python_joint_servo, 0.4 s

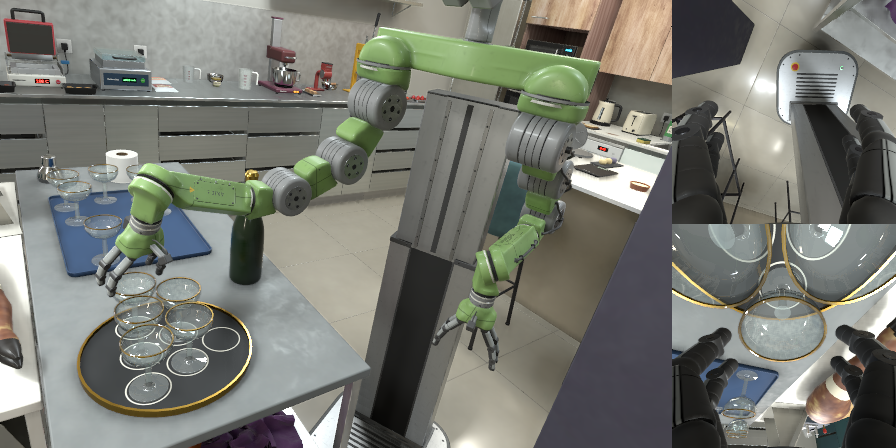R joints 23 32 24 50 120 121 115, 588 -496 152, -1 -34 -94, 100 -4 0, 104, tips 18 -60 147, 18 60 147, -18 59 147, -18 -60 147. L joints -11 -54 2 137 148 102 -110, 133 186 5, 0 0 -100, 0 -100 0, 126, tips 18 74 147, 18 -74 147, -18 -74 147, -18 74 147. Torso joints 827. Base. Camera 1168 265 744, -82 -40 -42, -49 86 14
right.servo_j([0.395, 0.559, 0.414, 0.868, 2.094, 2.107, 2.003])
right.gripper.move(0.104)
right.move_thumb(0.018, -0.060, 0.147)
right.move_index(0.018, 0.060, 0.147)
right.move_middle(-0.018, 0.059, 0.147)
right.move_ring(-0.018, -0.060, 0.147)
left.servo_j([-0.199, -0.946, 0.030, 2.392, 2.589, 1.779, -1.924])
left.gripper.move(0.126)
left.move_thumb(0.018, 0.074, 0.147)
left.move_index(0.018, -0.074, 0.147)
left.move_middle(-0.018, -0.074, 0.147)
left.move_ring(-0.018, 0.074, 0.147)
torso.move(0.827)
base.move(0.000, 0.000, 0.000)

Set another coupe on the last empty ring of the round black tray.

right.servo_j([0.417, 0.526, 0.639, 0.879, 1.933, 2.338, 1.655])
right.gripper.move(0.105)
right.move_thumb(0.019, -0.061, 0.147)
right.move_middle(-0.018, 0.060, 0.147)
right.move_ring(-0.018, -0.061, 0.147)
left.servo_j([-0.201, -0.946, 0.029, 2.392, 2.589, 1.779, -1.922])
